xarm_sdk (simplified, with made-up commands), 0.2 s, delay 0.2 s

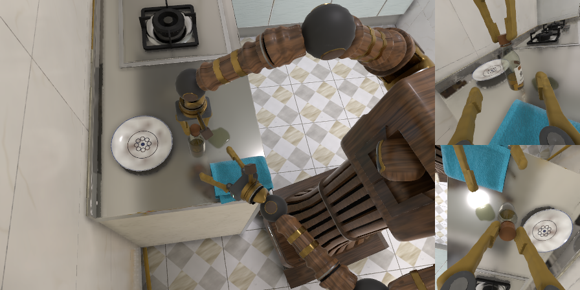R 543 -319 168, 0 0 -100, 98 -19 0, 28. L 510 -221 93, 43 -88 -19, -90 -44 0, 100. Camera 649 81 964, -17 -38 -91, -94 35 3
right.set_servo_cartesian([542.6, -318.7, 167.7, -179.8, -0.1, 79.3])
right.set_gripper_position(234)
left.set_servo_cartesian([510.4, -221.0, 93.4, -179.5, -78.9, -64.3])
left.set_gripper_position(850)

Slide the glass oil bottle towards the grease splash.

right.set_servo_cartesian([541.6, -400.1, 167.7, -179.9, -0.1, 79.2])
right.set_gripper_position(0)
left.set_servo_cartesian([469.5, -138.8, 155.2, -179.9, -79.0, -64.3])
